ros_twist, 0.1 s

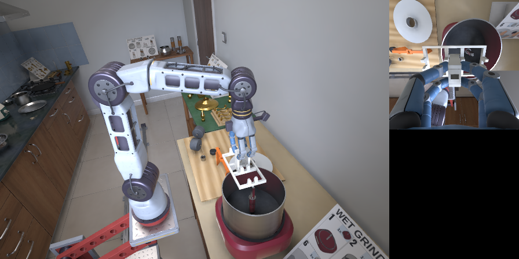R 664 -142 366, 1 0 -100, -1 -100 0, 17, tips 18 -15 146, 18 18 146, -18 17 146, -18 -16 146. Base. Camera 419 -671 870, 14 81 -56, 96 -25 -12

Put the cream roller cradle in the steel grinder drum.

twist: {linear: {x: 0.003, y: -0.027, z: 0.004}, angular: {x: 0.00, y: 0.00, z: 0.00}}
gripper: {position: 0.002}
thumb: {thumb_x: 0.000, thumb_y: 0.000, thumb_z: 0.000}
index: {index_x: 0.000, index_y: 0.000, index_z: 0.000}
middle: {middle_x: 0.000, middle_y: 0.000, middle_z: 0.000}
ring: {ring_x: 0.000, ring_y: 0.000, ring_z: 0.000}
cmd_vel: {linear: {x: 0.000, y: 0.000}, angular: {z: 0.00}}
